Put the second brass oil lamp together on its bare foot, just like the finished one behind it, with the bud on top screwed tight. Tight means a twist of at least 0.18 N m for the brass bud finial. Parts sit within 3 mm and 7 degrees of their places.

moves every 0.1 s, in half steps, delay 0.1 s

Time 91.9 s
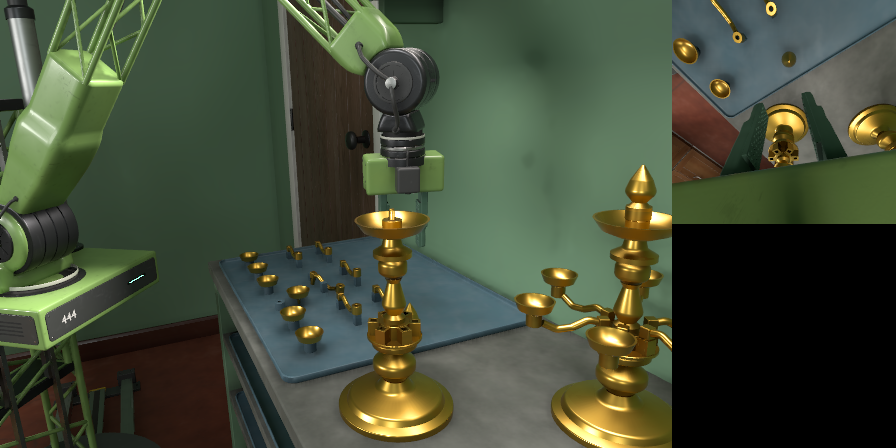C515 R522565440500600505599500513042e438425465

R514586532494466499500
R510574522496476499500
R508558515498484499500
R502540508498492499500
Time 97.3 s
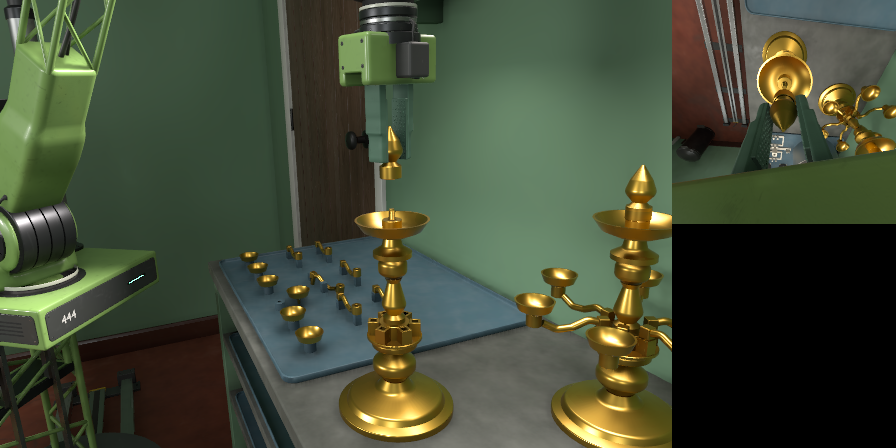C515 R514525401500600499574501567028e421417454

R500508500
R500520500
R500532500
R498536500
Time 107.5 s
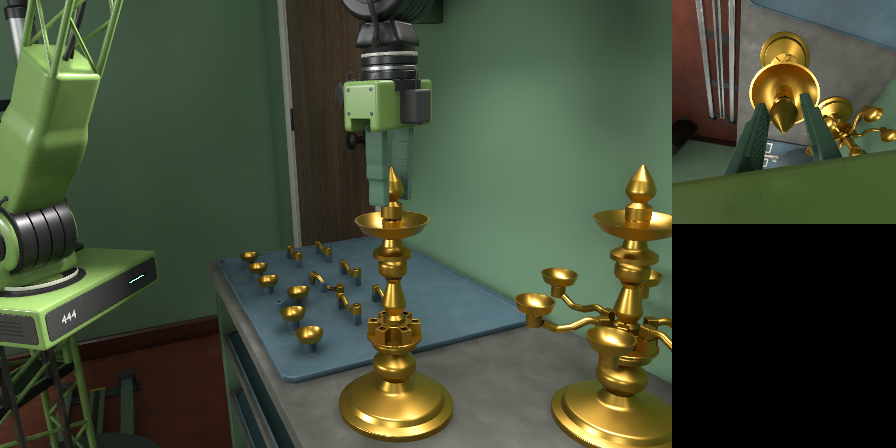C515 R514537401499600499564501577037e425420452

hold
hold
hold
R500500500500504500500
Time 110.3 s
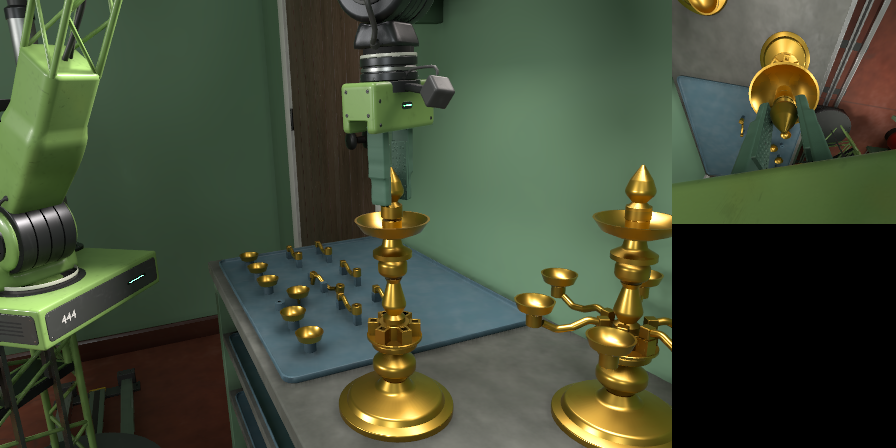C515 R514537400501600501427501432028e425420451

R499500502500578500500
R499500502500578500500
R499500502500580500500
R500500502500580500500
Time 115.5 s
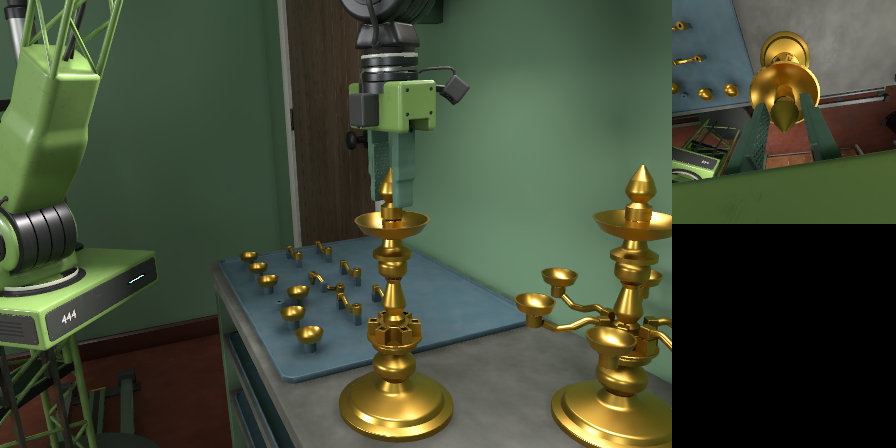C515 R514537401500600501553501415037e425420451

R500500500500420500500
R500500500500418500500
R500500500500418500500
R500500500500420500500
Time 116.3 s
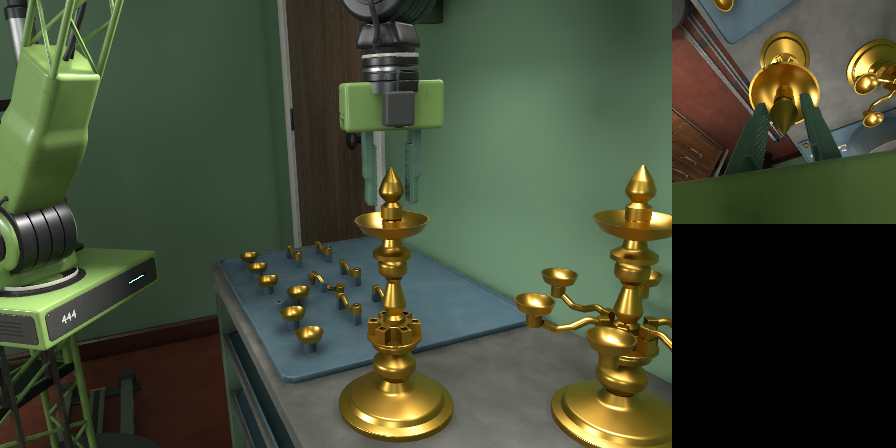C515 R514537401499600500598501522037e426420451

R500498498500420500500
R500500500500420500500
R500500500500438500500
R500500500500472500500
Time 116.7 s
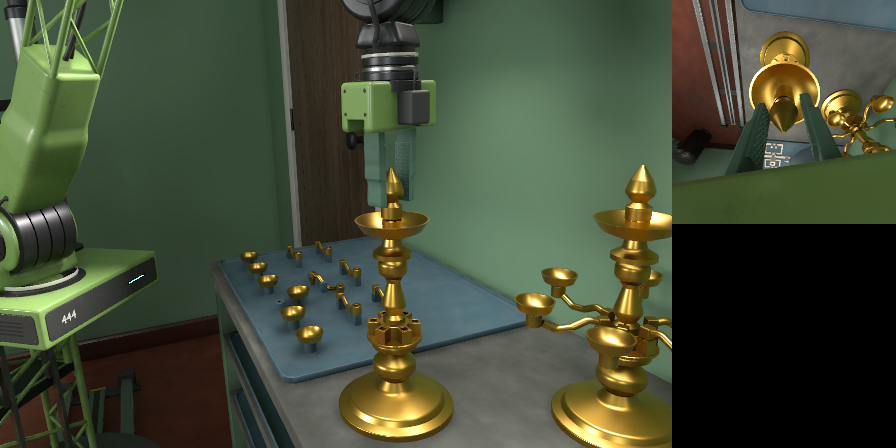C515 R514537401499600499569501572037e426420452

R500500500500494500500
hold
hold
R500500500500500500479
hold
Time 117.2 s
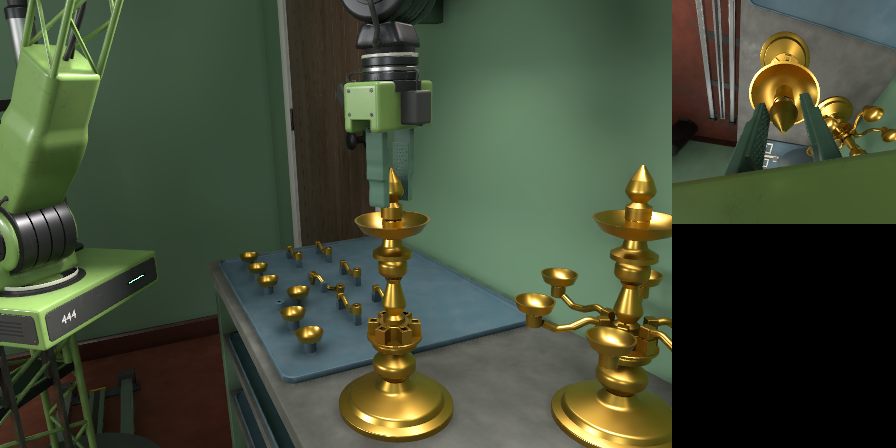C515 R514537401499600499564501577037e426420452

hold
hold
hold
hold
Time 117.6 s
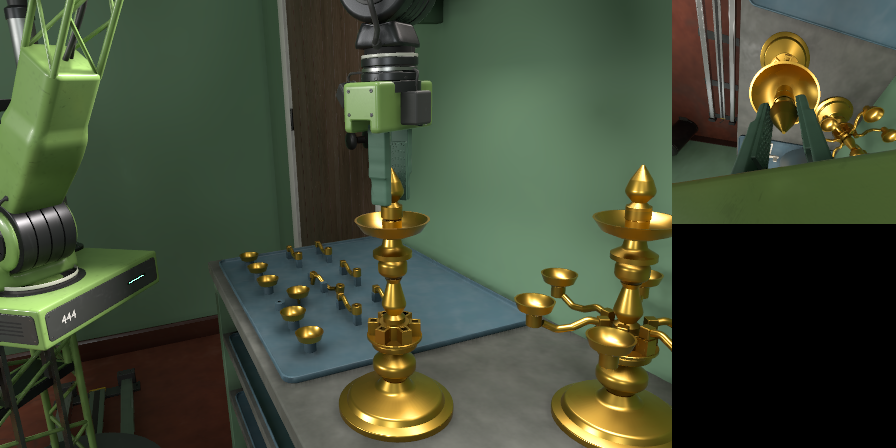C515 R514537401499600499564501577028e426420452

R500500500500518500500
R500500500500550500500
R500500500500572500500
R500500500500580500500
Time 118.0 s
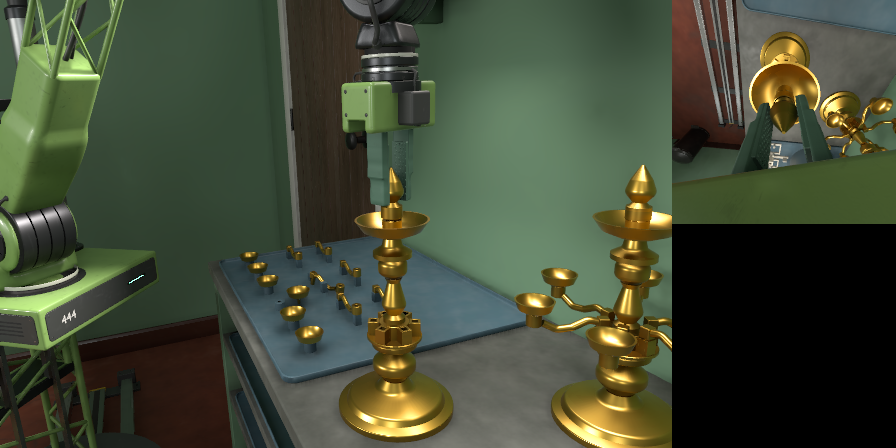C515 R514537401499600500576501565028e426420452

R500500500500580500500
R500500500500580500500
R500500500500580500500
R500500500500580500500
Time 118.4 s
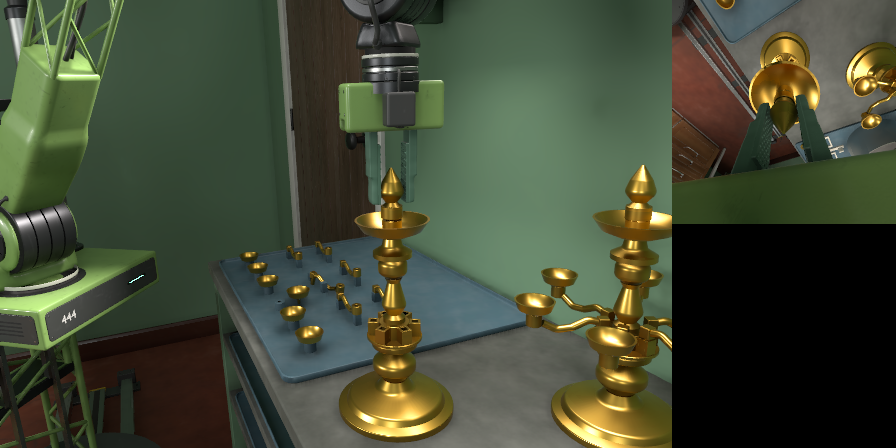C515 R514537401499600500600501509028e426420451

R500500500500580500500
R500500500500580500500
R500500500500582500500
R500500500500582500500
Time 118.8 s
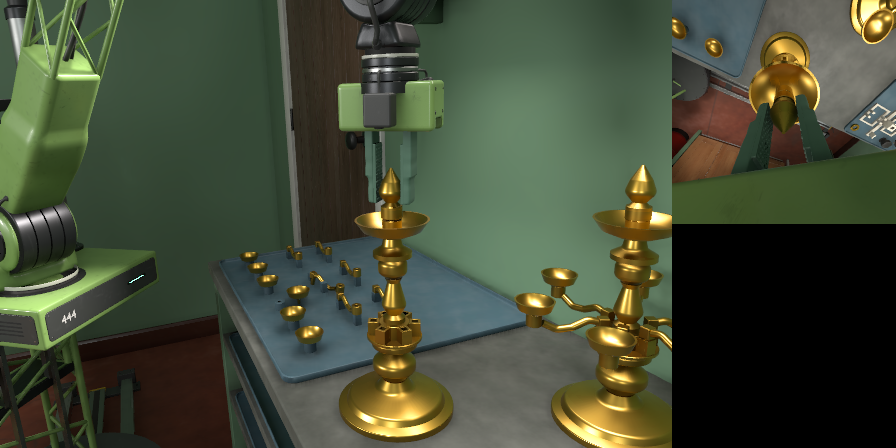C515 R514537401499600501587501451028e426421451

R498500500500580500500
R498500500500580500500
R498500500500580500500
R498500500500578500500
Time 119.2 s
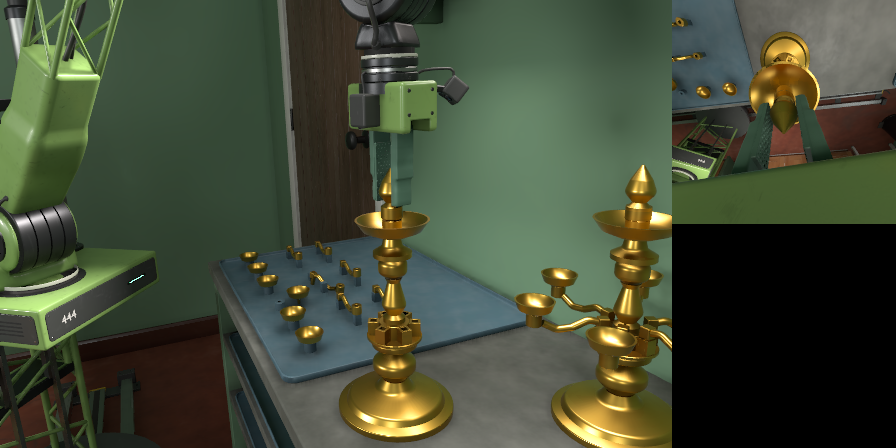C515 R514537401500600501542501409028e425420451

R498500500500578500500
R498500500500580500500
R498500500500580502500
R498500500500580502500
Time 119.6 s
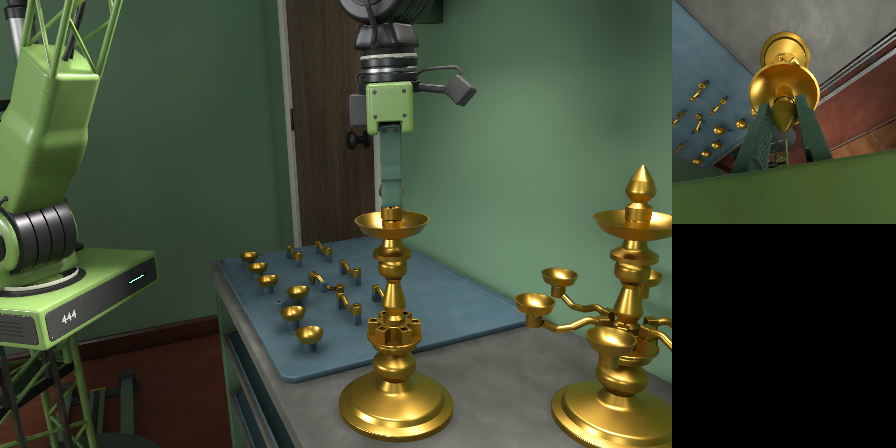C515 R514537401501600501483501401028e425420451

R498500500500580500500
R498500500500580500500
R498500500500578500500
R500500502500578500500
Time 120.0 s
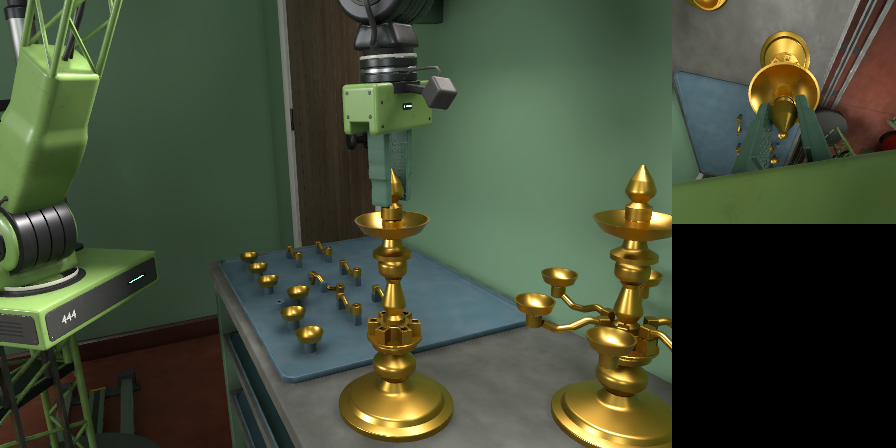C515 R514537401501600501430501429028e425420451

R500500502500580500500
R500500500500580500500
R498500500500580500500
R500500500500580500500
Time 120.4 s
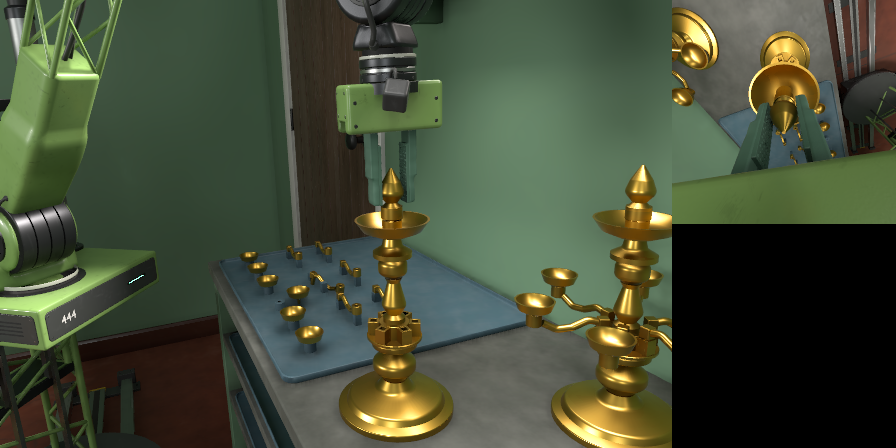C515 R514538401501600500402501482028e425420451

R500500502500578500500
R500500502500578500500
R500500502500580500500
R500500500500580500500
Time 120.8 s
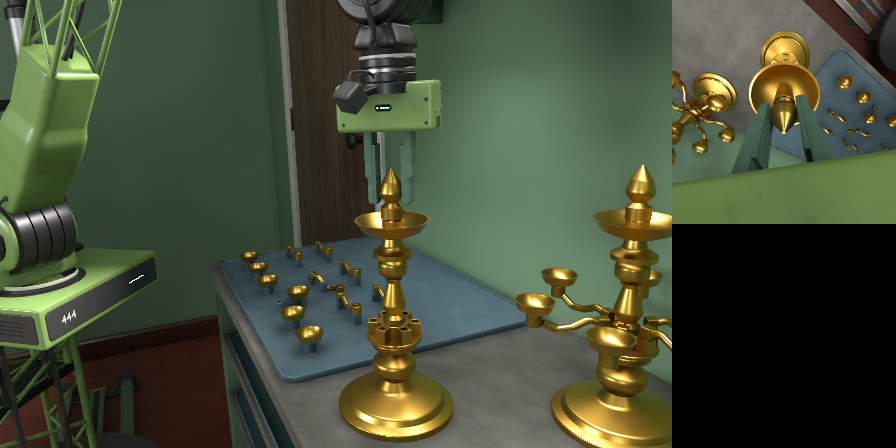C515 R514538400501600500409501540028e425420451

R500500500500580500500
R500500502500580500500
R500500502500580500500
R500500500500578500500
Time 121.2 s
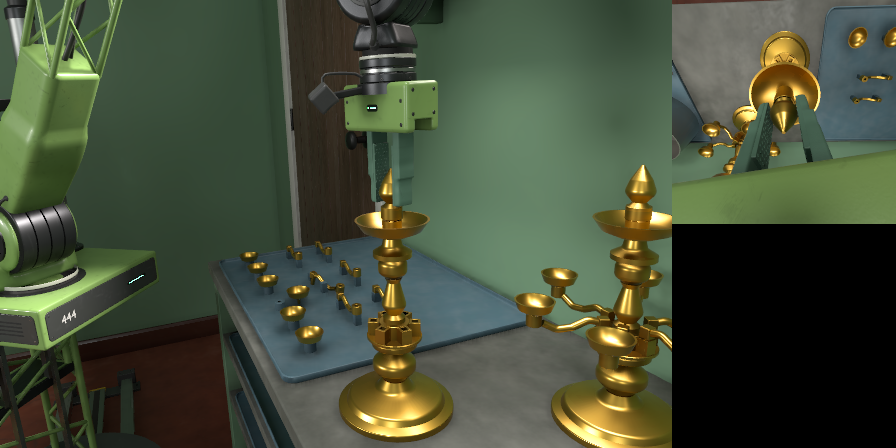C515 R514538400501600499448501586028e425420452

R500500500500578500500
R500500500500580500500
R500500502500580500500
R500500500500558500500
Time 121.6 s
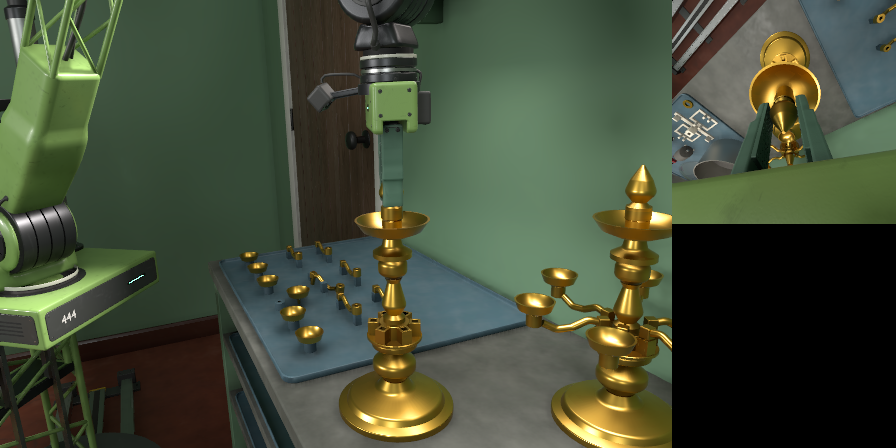C515 R514538401500600499506501600028e425420452

R500500500500526500500
hold
hold
R500500500500500500510
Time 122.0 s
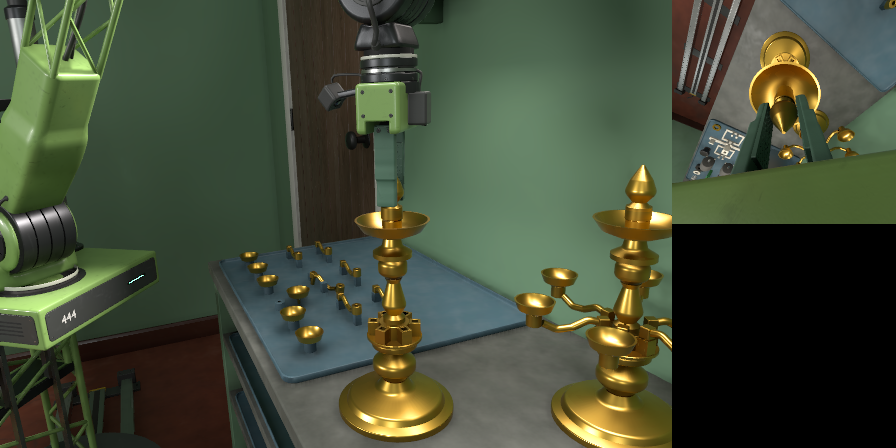C515 R514538401500600499532501595028e425420452

R500500500500500500509
hold
hold
R500500500500492500500
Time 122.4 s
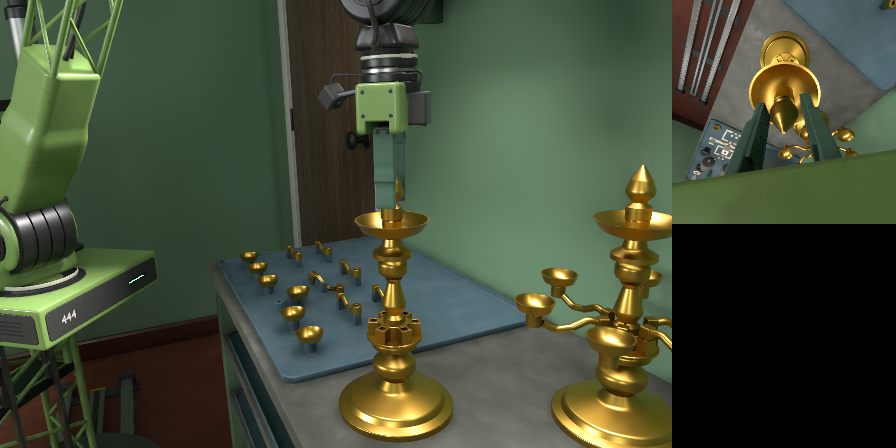C515 R514538401500600499533501595037e425420452

R500500500500462500500
R500500500500434500500
R500500500500422500500
R500500500500420500500
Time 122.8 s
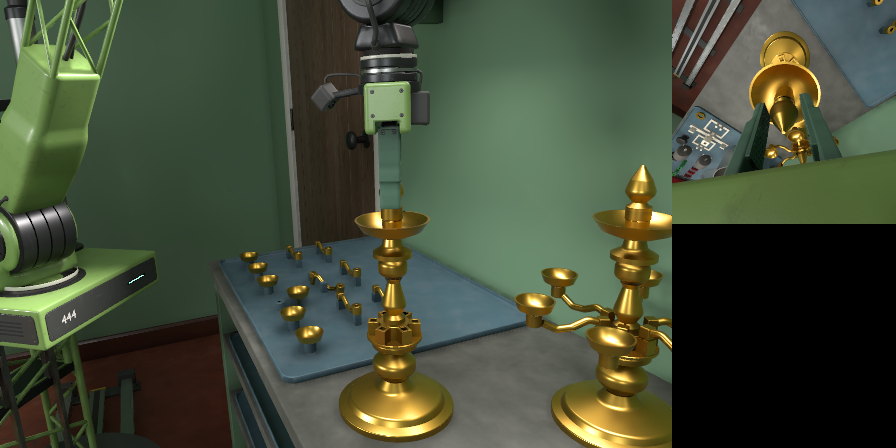C515 R514538401500600499506501600037e425420452

R500500500500420500500
R500500500500422500500
R500500500500422500500
R500500502500420500500
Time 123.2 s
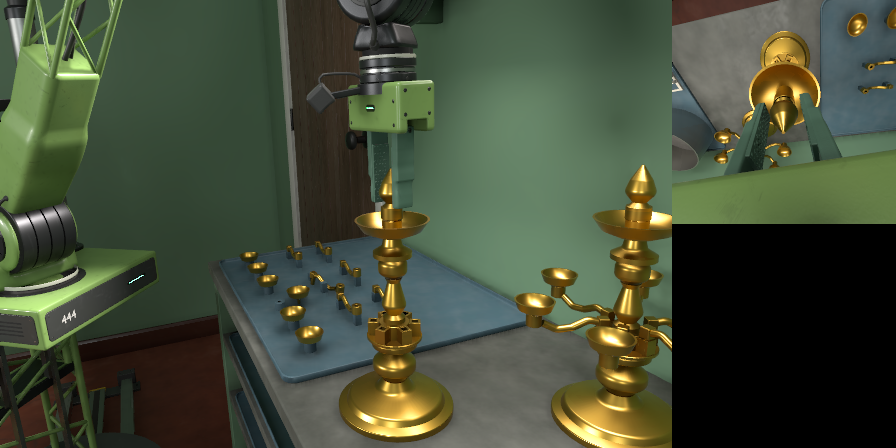C515 R514538401501600499448501586037e425420452

R500500502500420502500
R500500500500420502500
R500500500502420500500
R500498500502422500500
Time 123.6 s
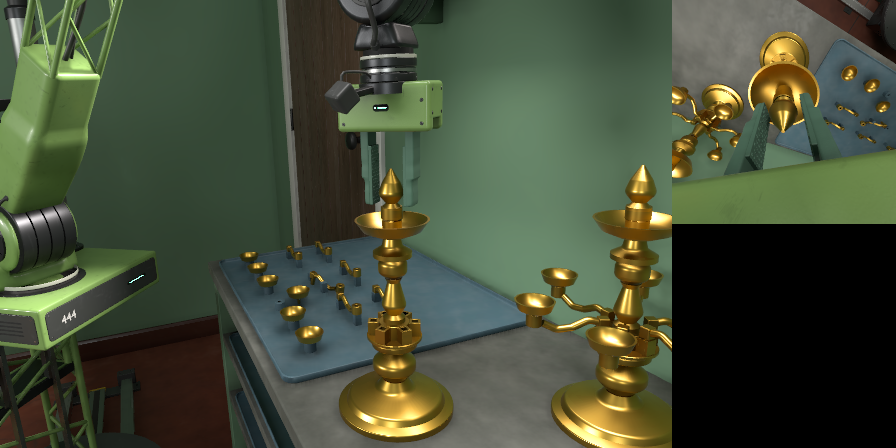C515 R514538401500600499412501547037e425420452

R500500500500422500500
R500502500500420500500
R500500500500420500500
R500500500500420500500
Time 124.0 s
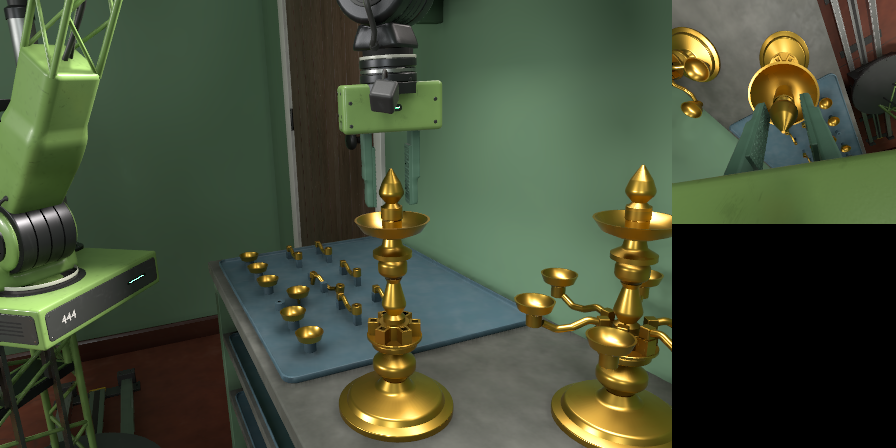C515 R514538401501600500402501481037e425420451

R500500500500420500500
R500500500500422500500
R500500500500422500500
R500500500500420500500
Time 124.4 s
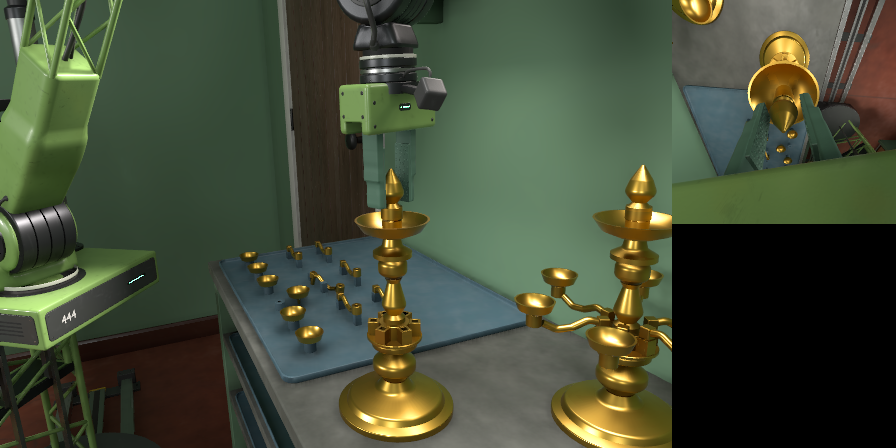C515 R514538401500600501430501429037e425420451

R500498500500420500500
R500500500500420500500
R500500500500420500500
R500500500500422500500
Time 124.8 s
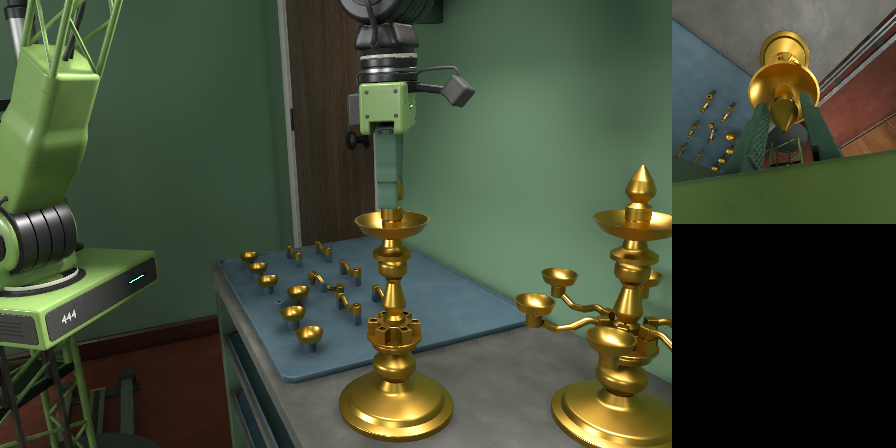C515 R514538401500600501484501401037e425420451

R500500500500422500500
R500500500500420500500
R500500500500420500500
R500500500500420500500
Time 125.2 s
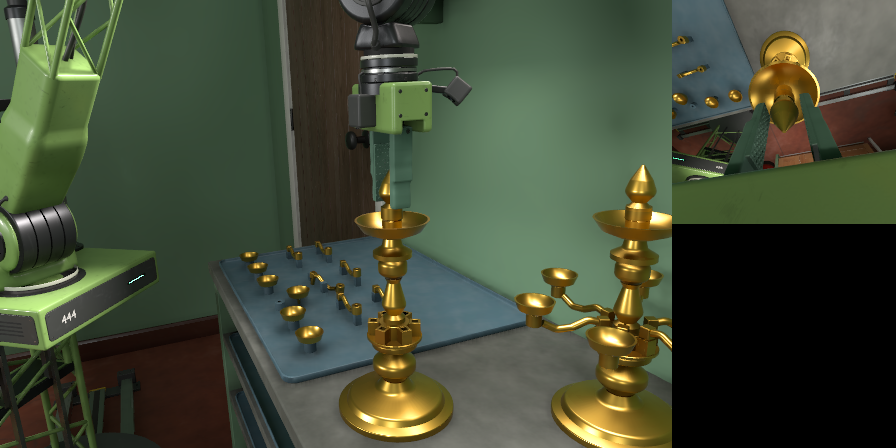C515 R514538401500600501543501410037e426420451

R500500500500420500500
R500500500500420500500
R500500500500418500500
R500500500500418500500
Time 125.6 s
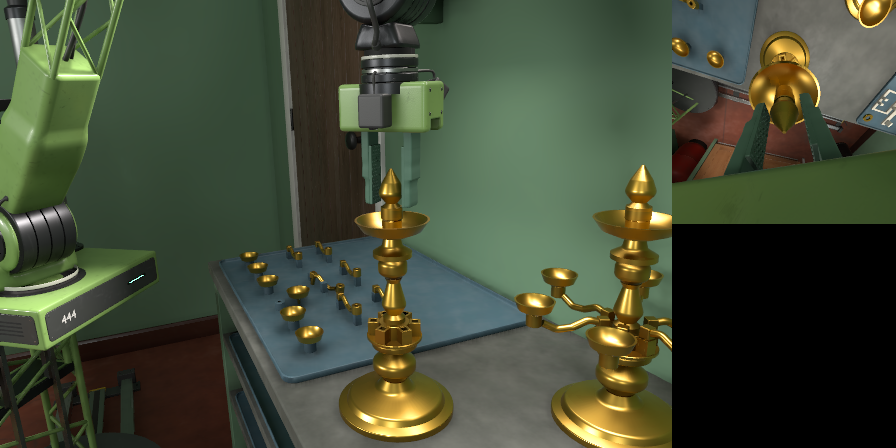C515 R514538401499600500587501450037e426420451

R500500500500420500500
R500500500500422500500
R500500500500422500500
R500500500500420500500
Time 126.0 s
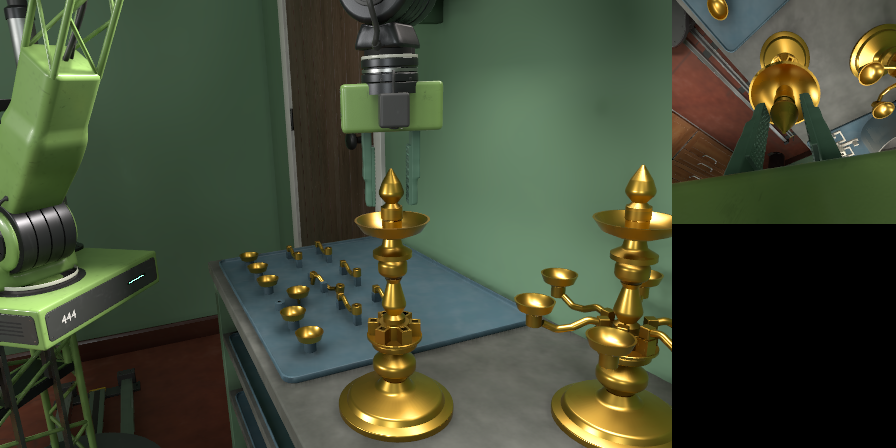C515 R514538401499600500600501510037e426420451

R500500500500420500500
R500500500500420500500
R500500500500430500500
R500500500500462500500
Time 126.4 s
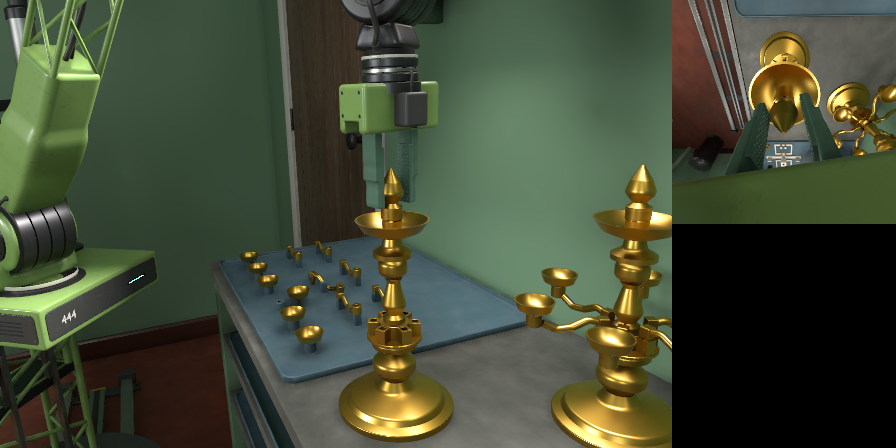C515 R514538401499600499576501565037e426420452

R500500500500488500500
hold
hold
R500500500500502500479
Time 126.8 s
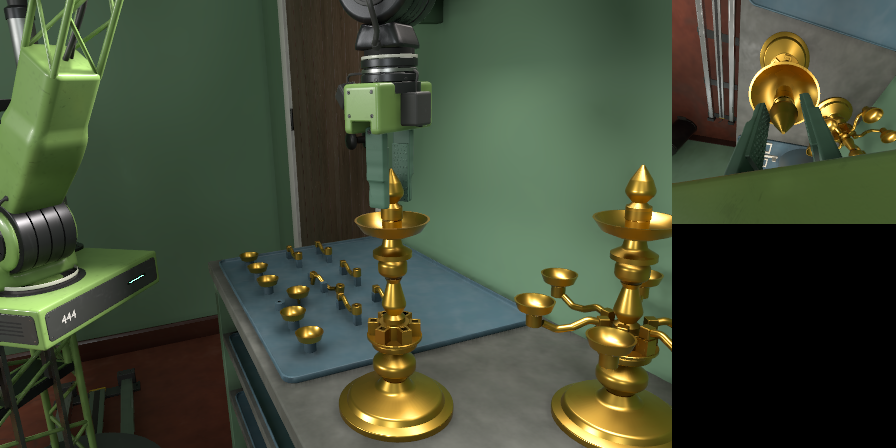C515 R514538401499600499563501578037e425420452

hold
hold
hold
hold
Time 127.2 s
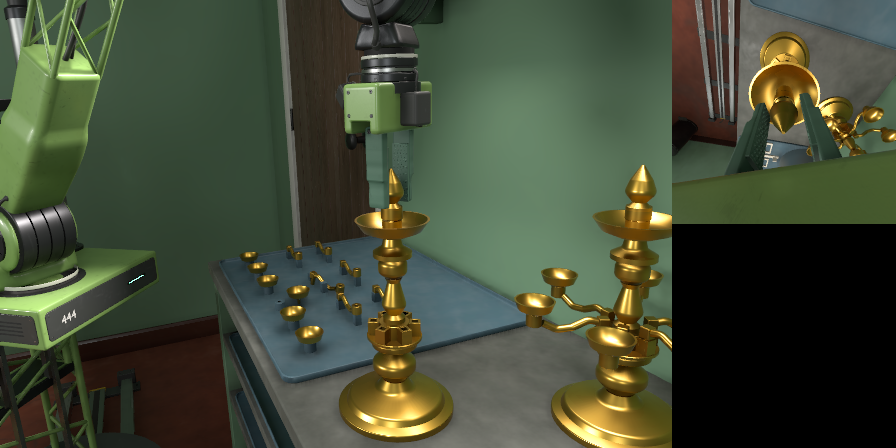C515 R514538401499600499564501577035e425420452

hold
hold
hold
R500500500500510500500
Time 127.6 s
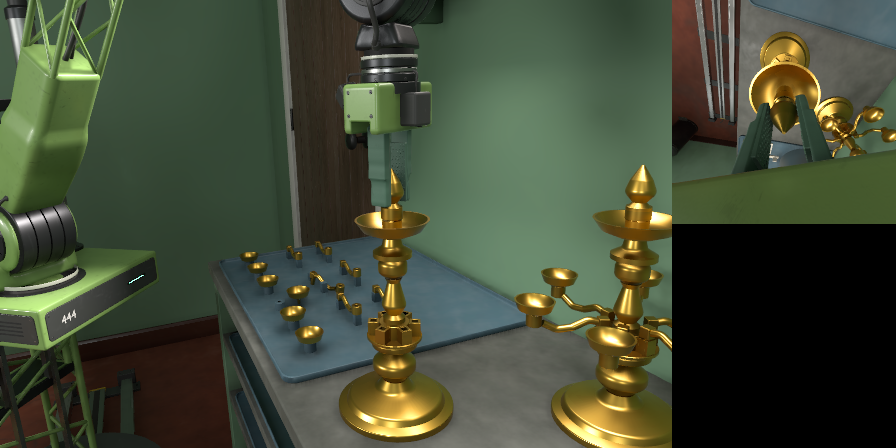C515 R514538401499600499564501577028e426420452

R500500500500540500500
R500500500500568500500
R500500500500578500500
R500500500500578500500
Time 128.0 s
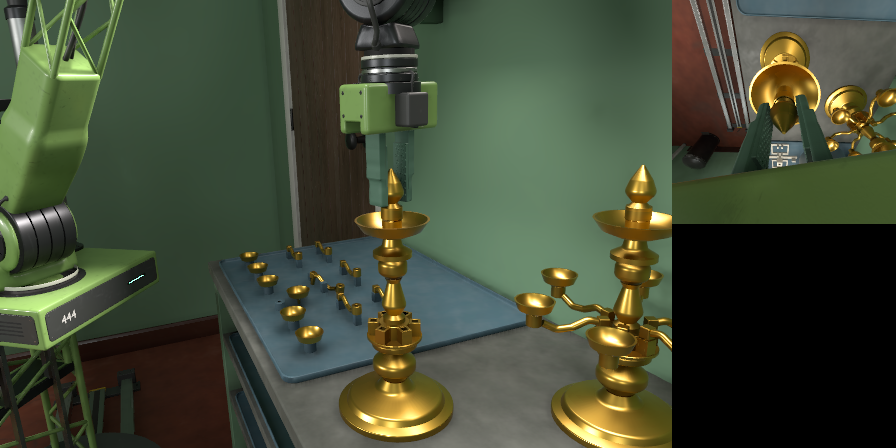C515 R514538401499600500583501556028e426420451

R500500500500580500500
R500500500500580500500
R500500500500580500500
R500500500500580500500
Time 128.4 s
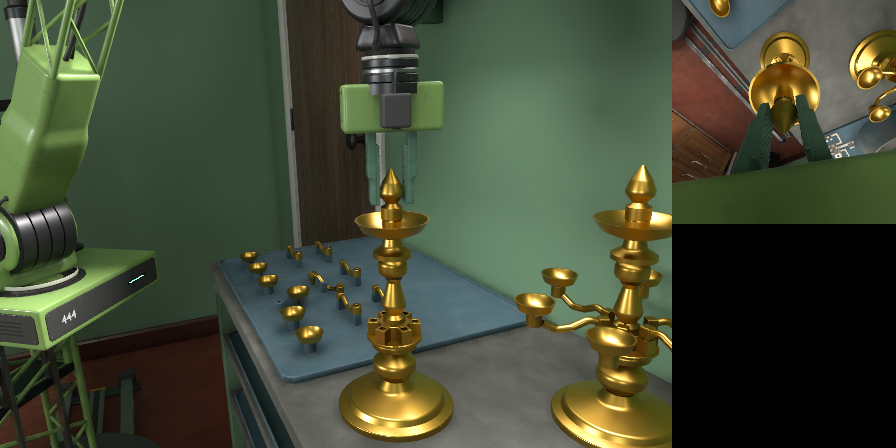C515 R514538401499600500600501499028e426420451

R500500500500580500500
R500500500500580500500
R498500500500580500500
R498500500500578500500
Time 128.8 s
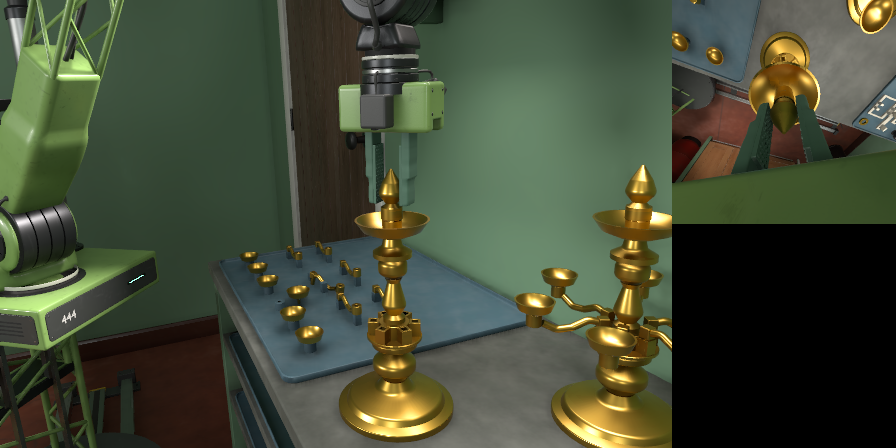C515 R514538401499600501581501442028e426421451

R498500500500578500500
R498500500500580500500
R498500500500580500500
R498500500500580500500
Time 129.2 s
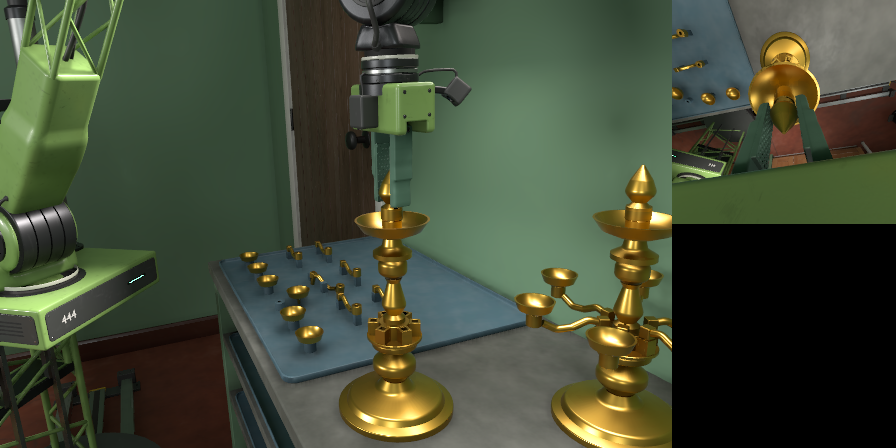C515 R514538401500600501534501406028e426420451

R498500500500580500500
R498500500500580500500
R498500500500580500500
R498500500500580500500
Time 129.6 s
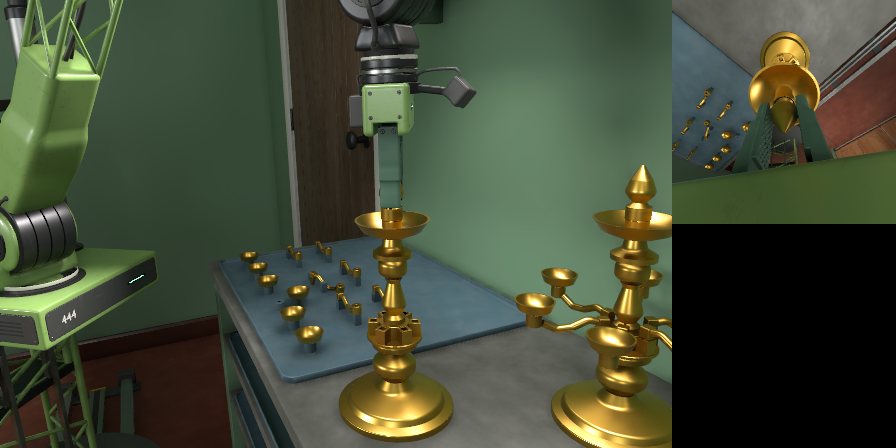C515 R514538401500600501474501403028e425420451

R498500500500578500500
R499500502500578500500
R499500502500580500500
R499500502500580500500
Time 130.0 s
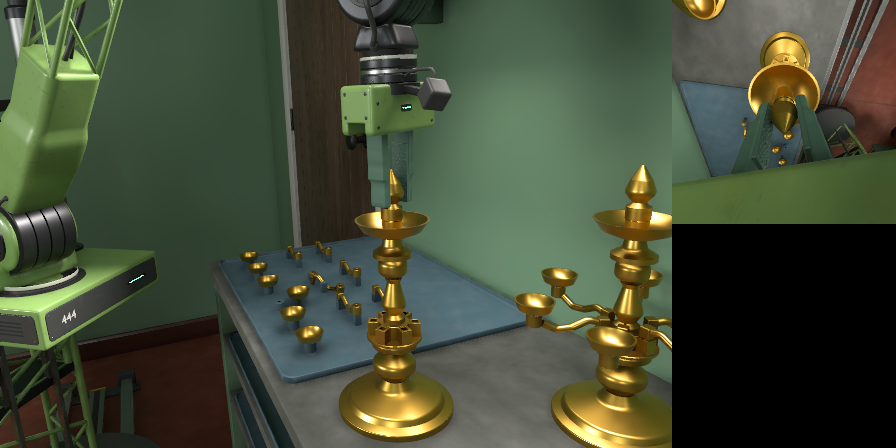C515 R514538400501600500424501435028e425420451

R499500502500580500500
R499500502500580500500
R499500502500580500500
R500500502500578500500
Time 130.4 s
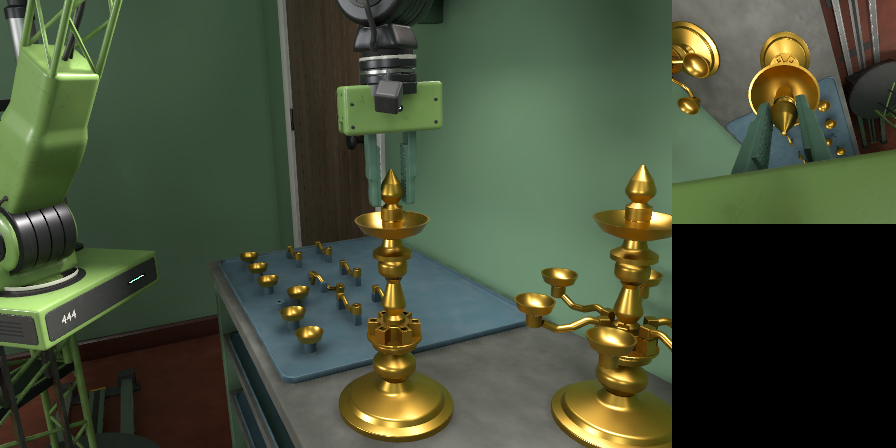C515 R514538400501600500400501491028e425420451

R500500502500578500500
R500500502500580500500
R500500502500580500500
R500500502500580500500
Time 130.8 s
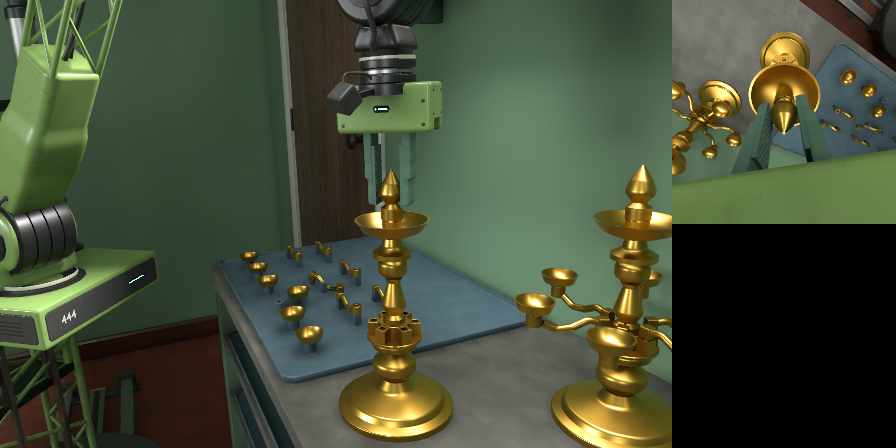C515 R514538400501600499413501549028e425420451

R500500502500580500500
R500500502500580500500
R500500502500580500500
R500500502500578500500
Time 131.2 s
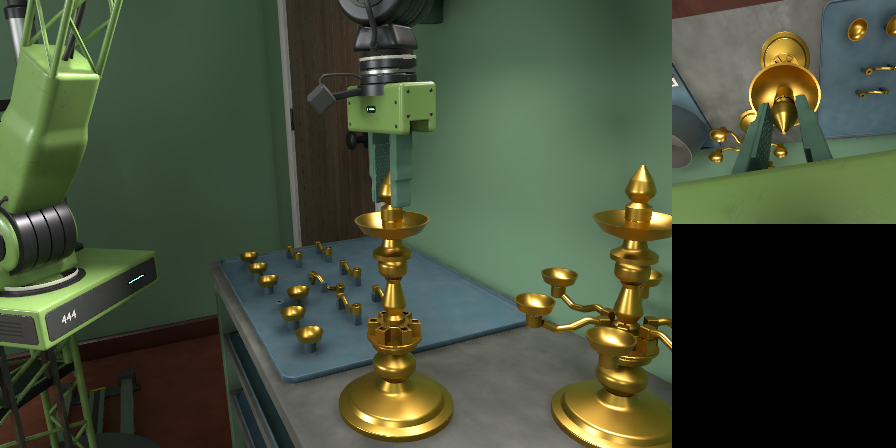C515 R514538400500600499457501590028e425420452

R500500502500578500500
R500500502500580500500
R500500500500570500500
R500500500500540500500
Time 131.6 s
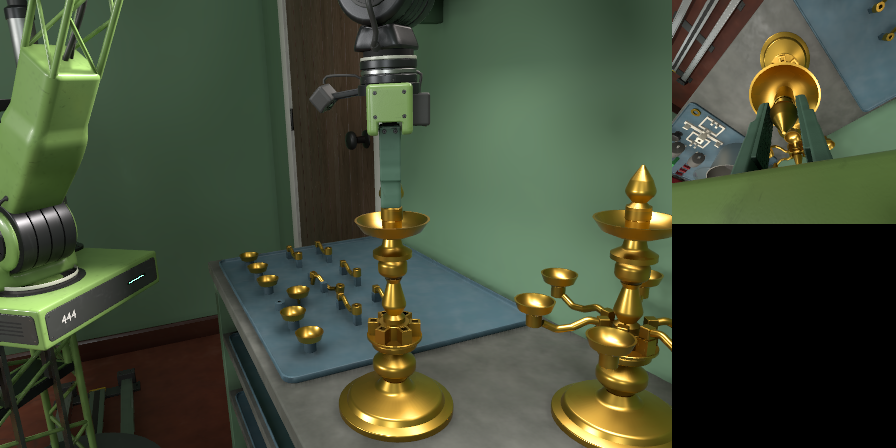C515 R514538401500600499516501599028e425420452

hold
hold
R500500500500500500510
R500500500500500500509
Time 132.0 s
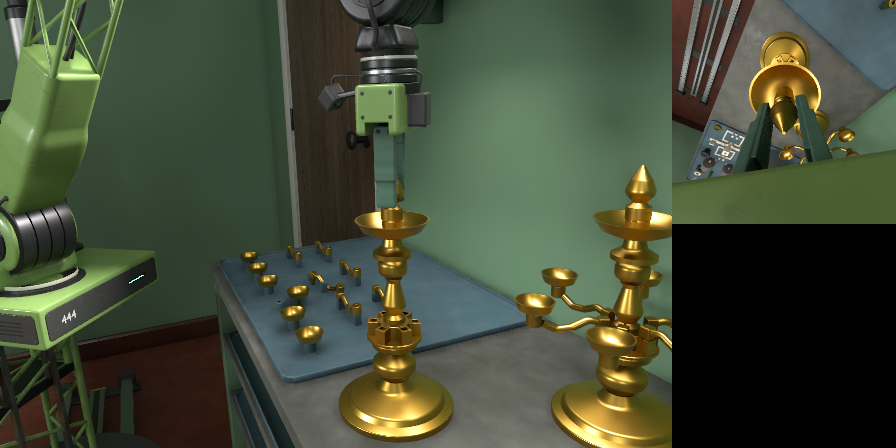C515 R514538401500600499533501594028e426420452

hold
hold
R500500500500498500500
R500500500500476500500
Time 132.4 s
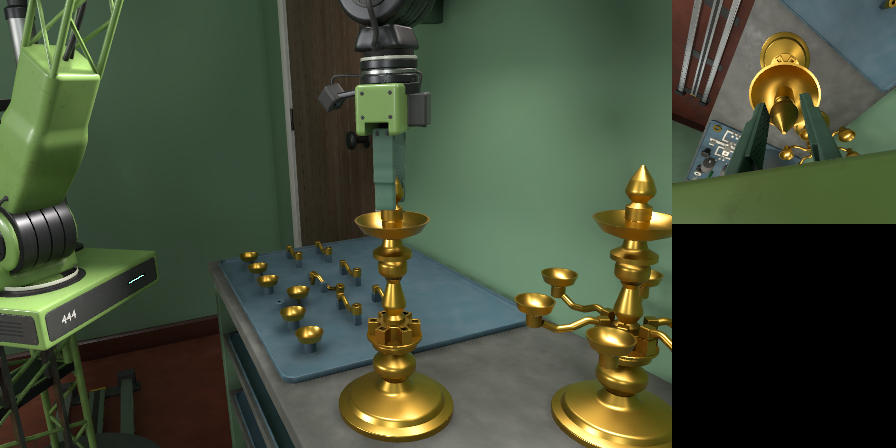C515 R514538401500600499533501594037e426420452

R502500500500444500500
R502498500500426500500
R500500500500420500500
R500500500500420500500
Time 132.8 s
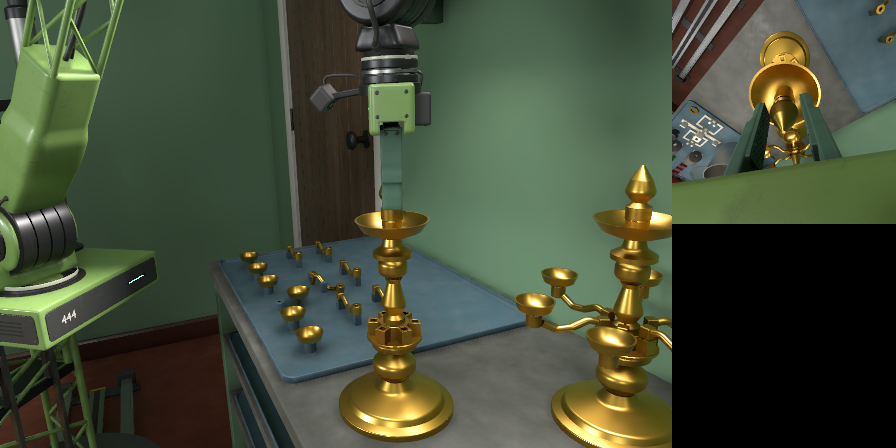C515 R514538401500600499498501600037e426420452

R500500500500422500500
R500500500500422500500
R500500500500420500500
R500500502502420500500
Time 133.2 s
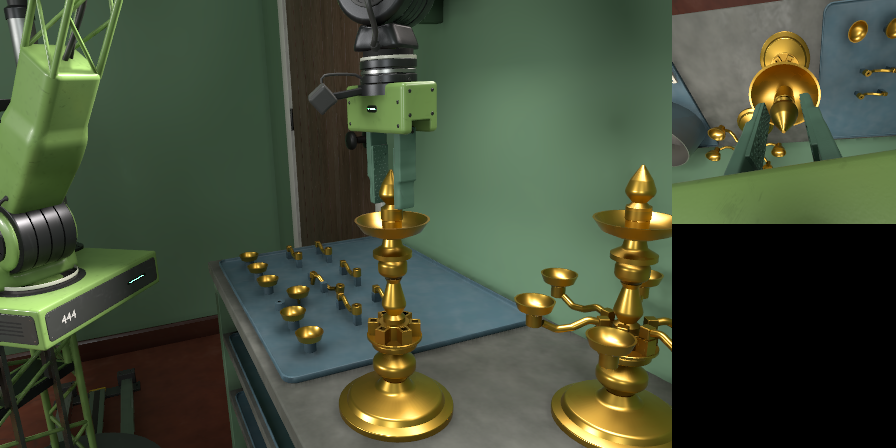C515 R514538401500600499442501581037e425420452

R500500502502422500500
R500500500500422500500
R500500500500422500500
R500500500500422500500
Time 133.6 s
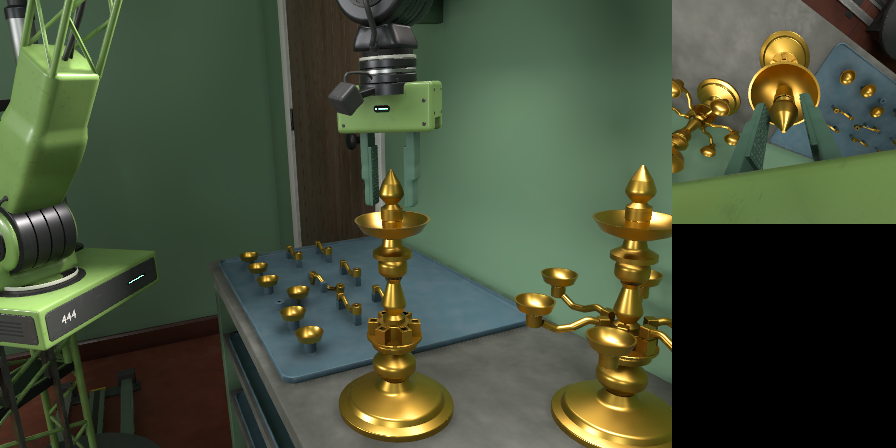C515 R514538401501600500409501541037e425420451

R500500500500420500500
R500500500500420500500
R500500500500422500500
R500500500500422500500
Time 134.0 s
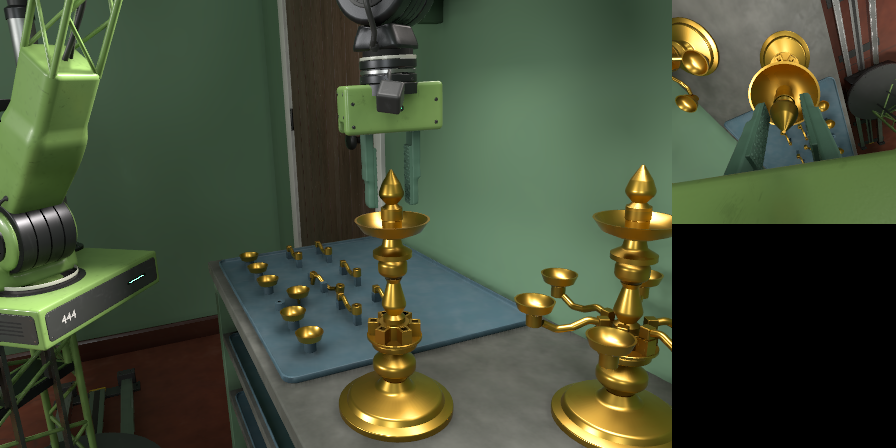C515 R514538401501600500403501474037e425420451

R500500500500422500500
R500500500500420500500
R500500500500420500500
R500500500500422500500
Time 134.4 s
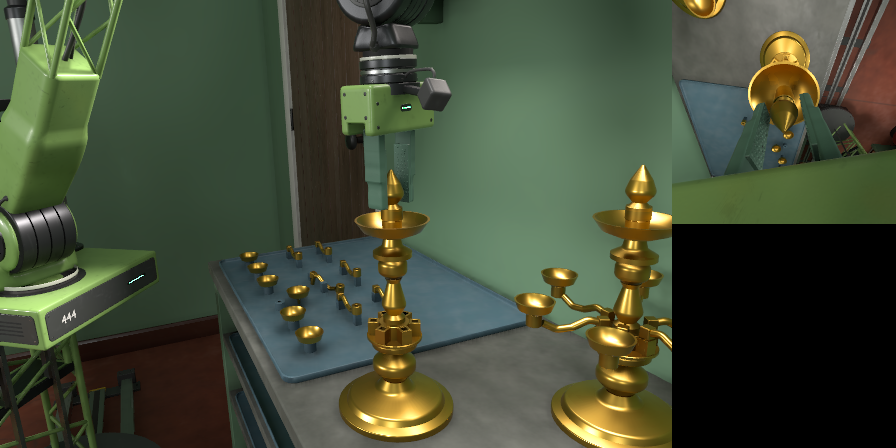C515 R514538401501600501435501424037e425420451

R500500500500420500500
R500500500500418500500
R500500500500418500500
R498500500500418500500
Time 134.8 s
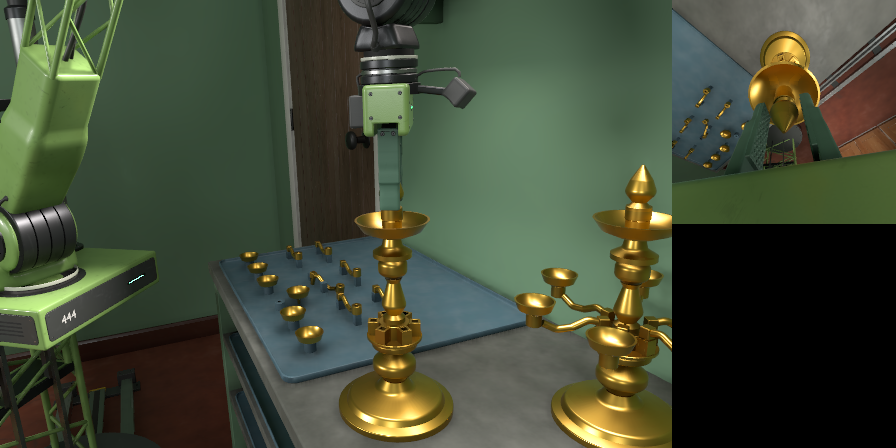C515 R514538401500600501491501400037e426421451

R500500500500418500500
R500500500500418500500
R500500500500418500500
R500500500500434500500
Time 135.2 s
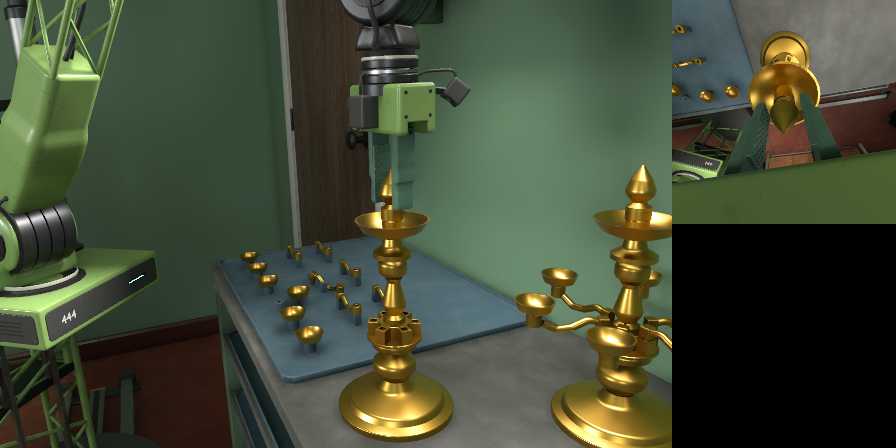C515 R514538401499600501551501414037e426421451

R500500500500468500500
R500500500500492500500
hold
hold
